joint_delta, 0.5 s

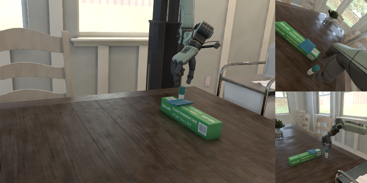R joints 20 11 96 -31 -87 57, 545 -268 121, 0 0 -100, 18 -98 0, 32, tips 19 21 149, 19 92 150, 8 53 89, -13 48 79. Torso joints 738. Camera 1585 -943 428, -88 38 -29, 38 92 5

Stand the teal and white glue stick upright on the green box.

R500493449497550530488t500507500i500489500m500500500r500500500
